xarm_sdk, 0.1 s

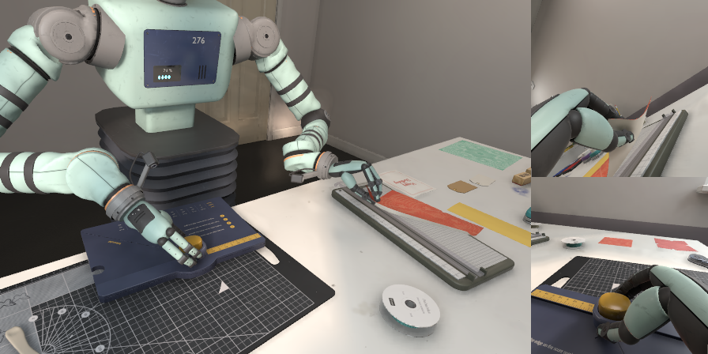R 473 -158 773, 16 65 -74, 98 -16 8, 38, tips 13 13 104, 17 63 105, 4 64 105. L 562 224 807, 78 13 -62, -55 -35 -76, 0, tips 14 -34 104, 17 -44 106, 3 -38 105. Camera 911 -357 1143, -70 56 -43, 60 80 7
right.set_servo_cartesian([473.3, -157.6, 773.1, 174.1, -41.7, 84.9])
right.set_gripper_position(401)
right.move_thumb(12.5, 13.3, 104.4)
right.move_index(17.3, 63.5, 105.1)
right.move_middle(3.6, 64.3, 105.4)
left.set_servo_cartesian([562.0, 223.6, 807.1, -129.1, -11.6, -71.3])
left.set_gripper_position(0)
left.move_thumb(13.5, -34.2, 104.3)
left.move_index(17.0, -43.6, 105.7)
left.move_middle(3.5, -38.3, 104.6)

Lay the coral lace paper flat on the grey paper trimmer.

right.set_servo_cartesian([473.5, -157.5, 771.9, 174.3, -41.7, 84.7])
right.set_gripper_position(247)
right.move_thumb(14.0, 41.3, 97.2)
right.move_index(16.9, 45.6, 100.3)
right.move_middle(3.6, 56.0, 103.4)
left.set_servo_cartesian([562.0, 223.5, 807.0, -129.1, -11.6, -71.3])
left.set_gripper_position(335)
left.move_thumb(12.5, -13.2, 104.3)
left.move_index(18.1, -62.6, 105.7)
left.move_middle(3.5, -63.3, 106.6)
